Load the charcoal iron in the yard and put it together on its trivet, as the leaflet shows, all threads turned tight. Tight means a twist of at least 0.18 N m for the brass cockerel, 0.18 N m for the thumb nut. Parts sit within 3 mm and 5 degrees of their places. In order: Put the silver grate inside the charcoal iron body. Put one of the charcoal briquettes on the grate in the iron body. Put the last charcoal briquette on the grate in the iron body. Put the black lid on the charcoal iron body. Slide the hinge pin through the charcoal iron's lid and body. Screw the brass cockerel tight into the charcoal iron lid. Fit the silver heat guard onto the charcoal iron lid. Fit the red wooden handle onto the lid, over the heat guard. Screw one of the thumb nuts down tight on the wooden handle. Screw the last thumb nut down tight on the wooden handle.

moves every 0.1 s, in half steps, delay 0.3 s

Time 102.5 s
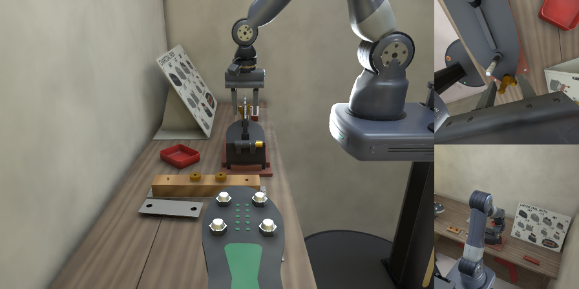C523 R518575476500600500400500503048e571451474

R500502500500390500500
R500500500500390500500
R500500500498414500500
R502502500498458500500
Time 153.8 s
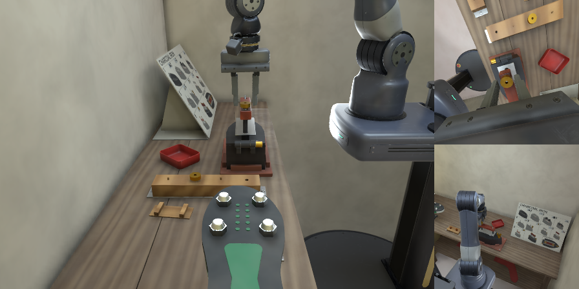C523 R515556439501600500400501496035e580448460

R500502500498388500500
R500502502500390500500
R500502502500390500500
R500500500500398500500
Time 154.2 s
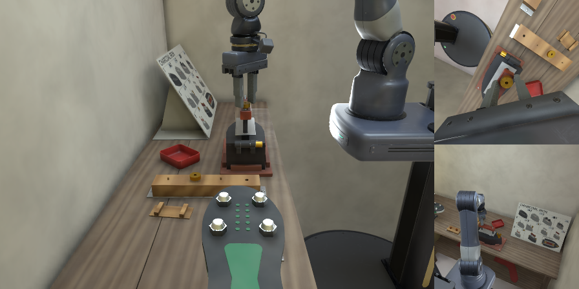C523 R515556438501600499436500423035e580448460

R500500500500436500500
R502502500498476500500
hold
R500502502
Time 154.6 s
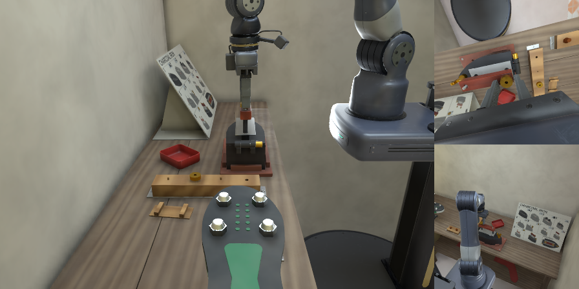C523 R515556438501600500507500400035e580448460

R500502502500508500465
R500502502502546500500
R502502500502588500500
R502502500500608500500
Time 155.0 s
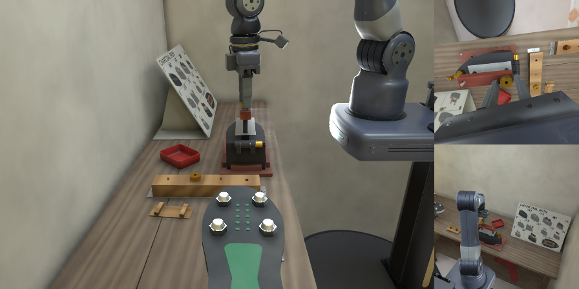C523 R515556438501600499511499401035e580448460

R500502500500610500500
R500502500500612500500
R500502500500610500500
R500502500502612500500
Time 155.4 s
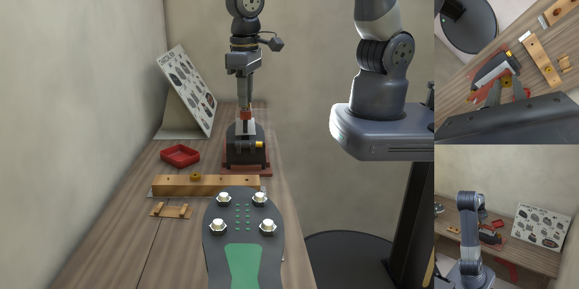C523 R515556438501600499449500414025e580448460

R500502500502612500500
R500502500500612500500
R500502500500612500500
R502502500500614500500
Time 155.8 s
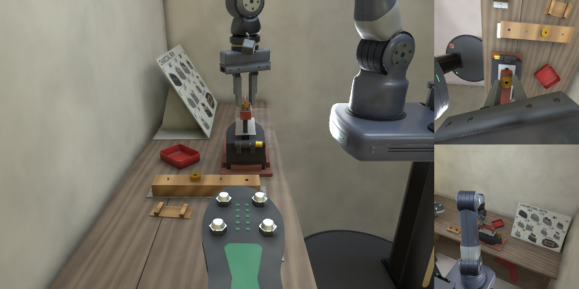C523 R515556438501600500405501470025e580448460

R502502500500614500500
R502502500500612500500
R502502500500610500500
R502502500500610500500
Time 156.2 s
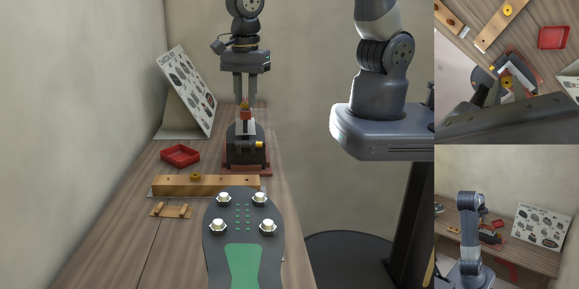C523 R515556438500600500421501561025e580448460

R502502500500610500500
R502502500502610500500
R502502500502612500500
R502502500500610500500
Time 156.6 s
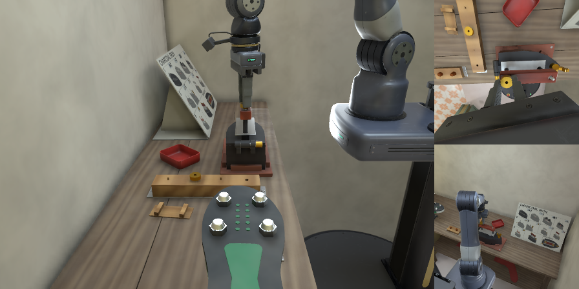C523 R515556438500600499492501600024e580448460

R502502500500612500500
R502502500500612500500
R500502500500612500500
R500502500500612500500
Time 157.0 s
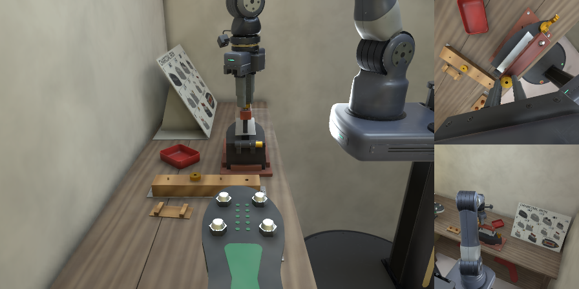C523 R515556439500600500568500573024e580448460

R500502500500612500500
R500502500500612500500
R500502500500610500500
R500502500502610500500
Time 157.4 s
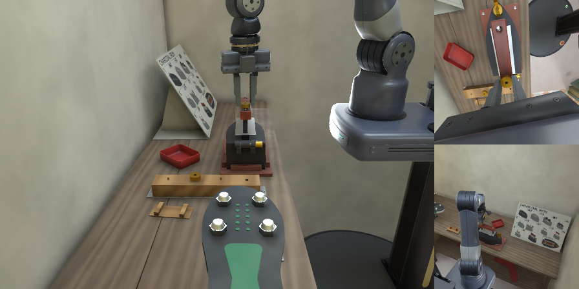C523 R515556439501600500600500508024e579448460

R500502500502604500500
R500502500500566502500
R500502500500524502500
hold
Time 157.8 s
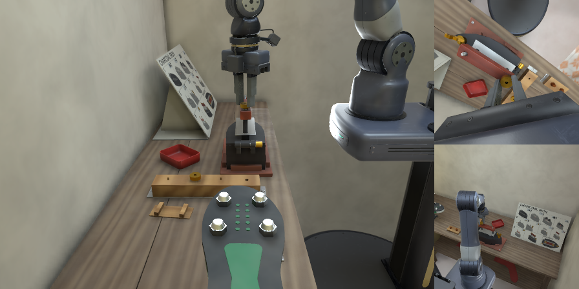C523 R515556439501600500566499425024e579448460

hold
R500502500500452500511
R500502500500406500500
R502502500500392500500
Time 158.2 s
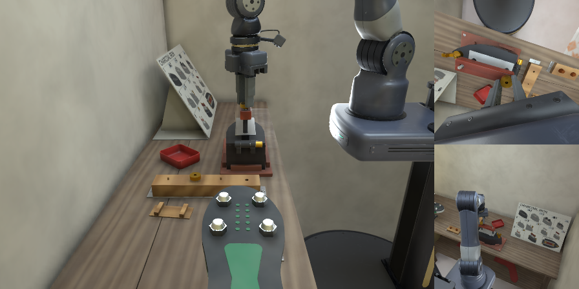C523 R515556438500600499550499413024e580448460

R502500502500390500500
R502500502500390500500
R500502502500388500500
R500502500500390500500
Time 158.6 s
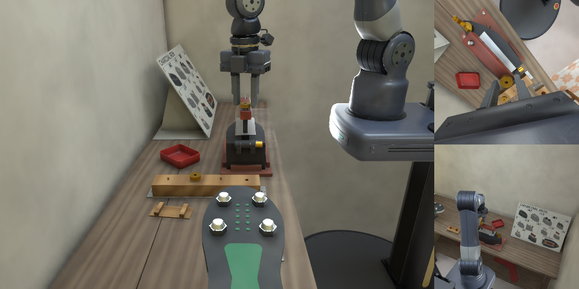C523 R515556438500600500588500453035e580448460

R500502500498388500500
R500502500498388500500
R500502502500390500500
R502502502500388500500
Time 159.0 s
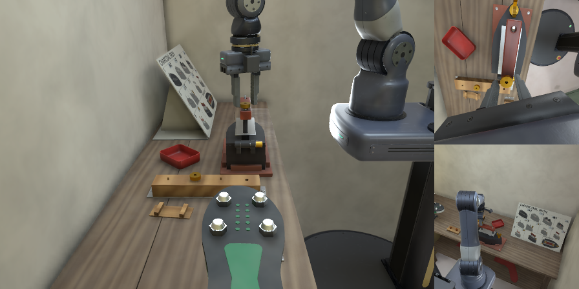C523 R515556438500600500590500543035e580448460

R502502500500390500500
R500502500500388500500
R500502500500390500500
R500502502500390500500
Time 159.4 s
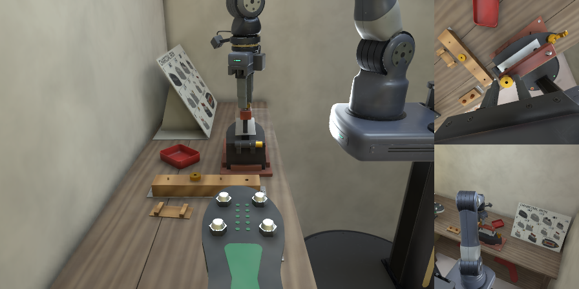C523 R515556439500600500528500596035e580448460

R502500502500388500500
R502500500500388500500
R500502500500388500500
R500502500500390500500
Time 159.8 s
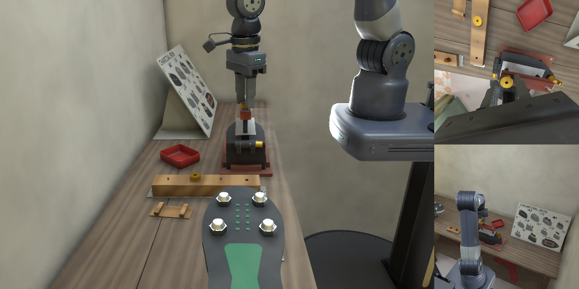C523 R515556438500600500457500590035e580448460

R500502502500390500500
R500502500500390500500
R500502500500390500500
R502502500500388500500
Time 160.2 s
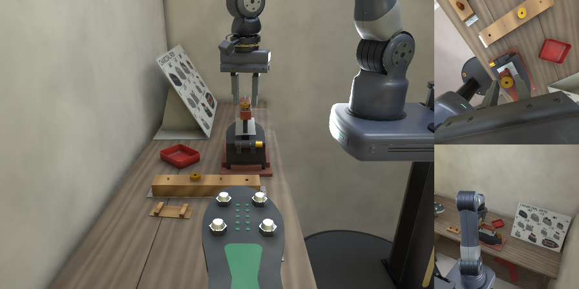C523 R515556438500600500402500517035e580448460

R502502502500388500500
R500502502500388500500
R500502500500390500500
R500502500500390500500
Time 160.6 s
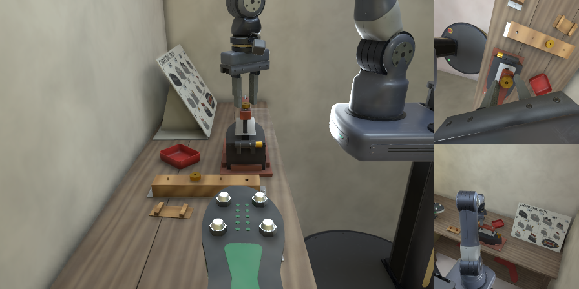C523 R515556438500600500421500438035e580448460

R500500500500398500500
R500500502500434500500
R502502502500476500500
hold
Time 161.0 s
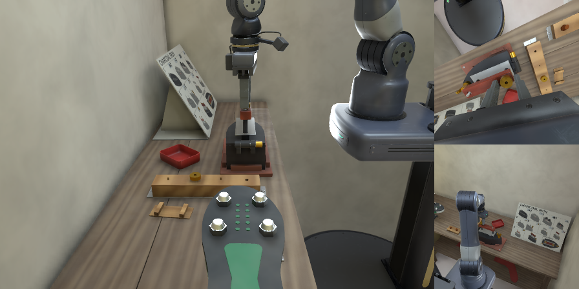C523 R515556438500600500492500400035e580448460

R500502500
R500502500500508500465
R500502500500546500500
R502502500500588500500
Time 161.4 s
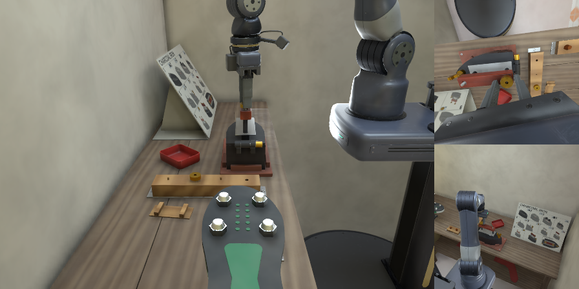C523 R515556439500600500512500401035e580448460

R502502500500608500500
R502502500500610500500
R502502500500610500500
R500502500500612500500
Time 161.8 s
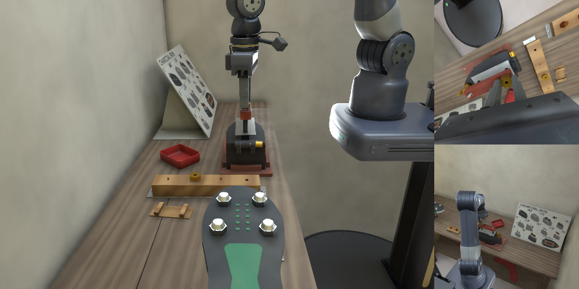C523 R515556438500600500467500405025e580448460

R500502500500612500500
R500502500500612500500
R500502500500610500500
R500502500500612500500
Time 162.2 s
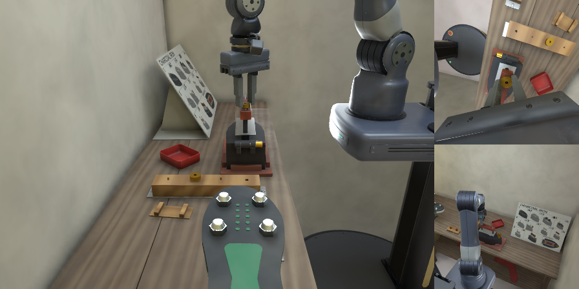C523 R515556439501600500408500461024e579448460

R500502500500612500500
R500502500502612502500
R500502500502612500500
R500502500500612500500
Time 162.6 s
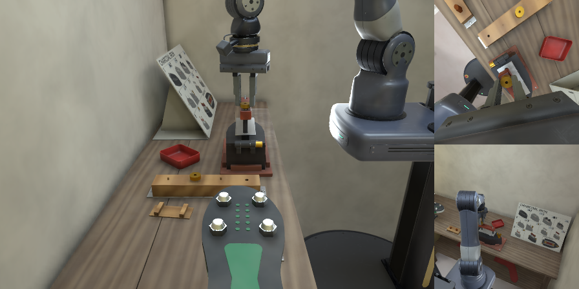C523 R515556438501600499409501542024e579448460

R502502500500610500500
R500502500500610500500
R500502500500610500500
R500502500502610500500
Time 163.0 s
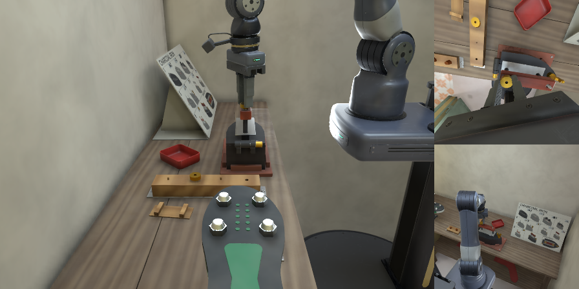C523 R515556438501600500471501596024e579448460

R500502500502612500500
R500502500502612500500
R500502500500612500500
R502502500500610500500
